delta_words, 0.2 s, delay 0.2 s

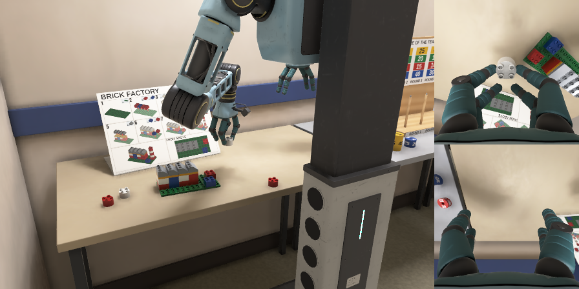R 294 254 1276, 0 100 0, -91 0 -42, 112, tips 19 -66 131, 19 66 131, -19 66 131, -19 -66 131. L 16 385 1100, -7 100 6, -60 1 -80, 27, tips 18 21 131, 19 -23 131, -19 -16 129, -19 16 129. Base. Camera 510, -1 35 94, 100 2 0

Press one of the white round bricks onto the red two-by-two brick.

R right 0 L left 10 up 1 near 19 cw 45 close 15t500495499i500507498m500500500r500500500 B500500500
